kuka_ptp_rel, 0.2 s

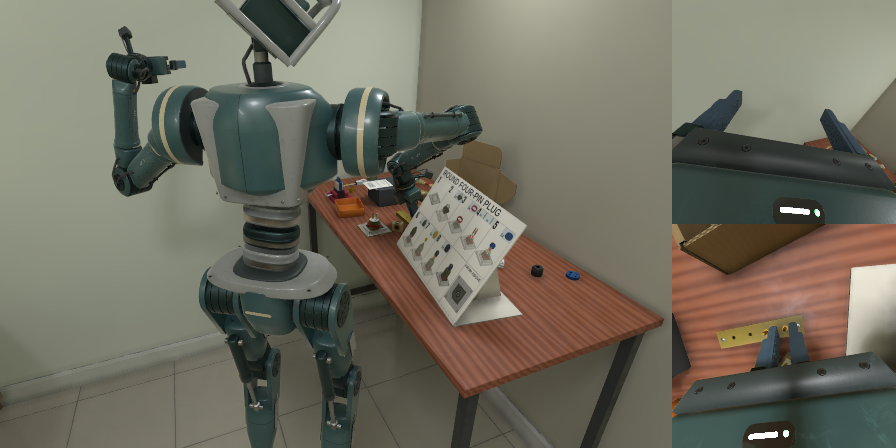R joints 84 38 -121 85 -116 61 116, 522 -289 51, 22 -28 -94, -81 -59 -1, 15. L joints 18 49 61 142 -119 97 16, 328 457 560, 98 19 -7, 19 -98 2, 110. Torso joints 481. Base. Camera -773 -374 674, 86 25 -46, 26 -96 -3

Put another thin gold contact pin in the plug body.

R: PTP_REL {A1 -1.40, A2 -0.58, A3 -0.06, A4 -1.52, A5 -0.57, A6 -1.07, A7 0.03}
